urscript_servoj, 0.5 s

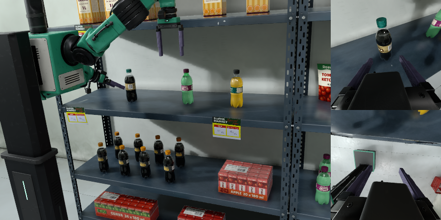R joints 32 121 -12 116 124 -98 17, 320 -414 1167, 0 0 -100, 0 -100 0, 80. L joints 21 28 -57 116 -6 -59 47, 526 0 964, 78 -33 -53, -39 -92 0, 80. Torso joints 800. Camera -878 -943 1348, 86 41 -31, 41 -91 -8
servoj([0.5648, 2.1122, -0.2115, 2.0291, 2.1650, -1.7118, 0.2892]) # right
rq_move(0) # right
servoj([0.3701, 0.4851, -0.9865, 2.0313, -0.0970, -1.0269, 0.8202]) # left
rq_move(0) # left
set_torso([0.800])

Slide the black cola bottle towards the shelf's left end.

servoj([0.5614, 2.1105, -0.2100, 2.0265, 2.1638, -1.7120, 0.2885]) # right
servoj([0.3972, 0.4514, -0.9871, 1.9660, -0.0920, -0.9988, 0.8137]) # left
